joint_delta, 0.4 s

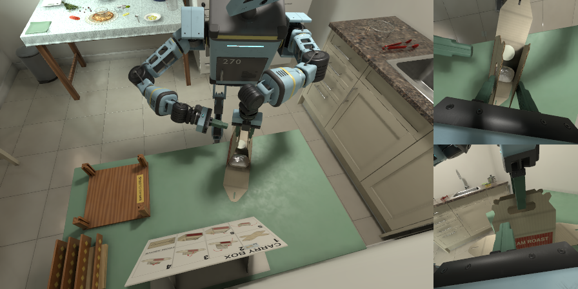R joints 71 53 -60 108 -49 36 -68, 489 -95 152, 16 96 -21, 99 -17 0, 0. L joints 123 3 -98 66 -77 88 -127, 549 -17 170, 0 2 -100, 17 99 2, 45. Torso joints 442. Base. Camera 1087 -153 873, -57 2 -82, 1 100 2

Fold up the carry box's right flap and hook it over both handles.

R500500500500500500500501 L488498494503491488505488 B500500500
